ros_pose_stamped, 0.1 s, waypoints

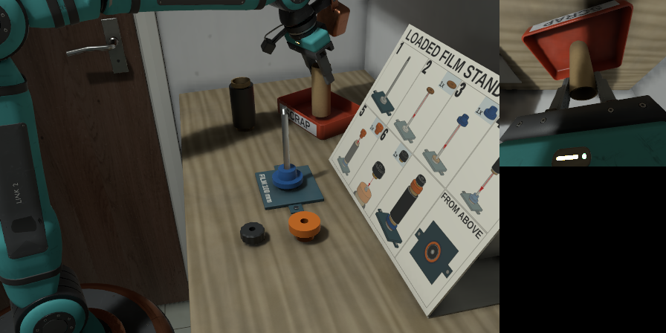R 737 199 972, 37 11 -92, -28 96 0, 43. Camera 384 -800 1391, 14 84 -53, 97 -21 -8
pose: {position: {x: 0.7375, y: 0.1991, z: 0.9722}, orientation: {x: -0.141, y: 0.971, z: 0.027, w: 0.192}}
gripper: {position: 0.0428}

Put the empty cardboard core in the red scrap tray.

pose: {position: {x: 0.7368, y: 0.1992, z: 0.9618}, orientation: {x: -0.137, y: 0.971, z: 0.027, w: 0.195}}
gripper: {position: 0.0390}
